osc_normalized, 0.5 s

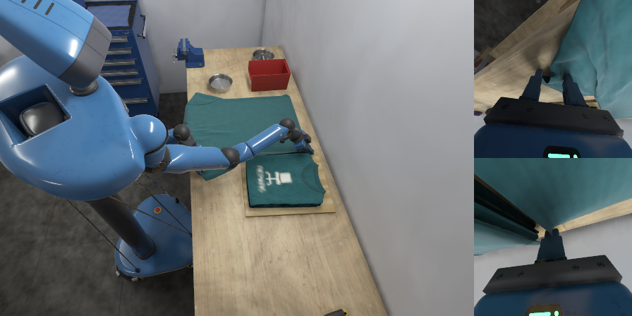R 770 -447 919, 41 -52 -74, 79 62 0, 2. L 304 -155 902, 9 -44 -89, 98 21 -1, 42. Base. Camera -82 -768 1991, 41 41 -81, 73 -68 3

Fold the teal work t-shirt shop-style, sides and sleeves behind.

[0.000, 0.000, 0.000, 0.000, 0.000, 0.000, 0.94, 0.019, 0.006, -0.020, 0.003, -0.008, 0.001, 0.33, 0.000, 0.000, 0.000]
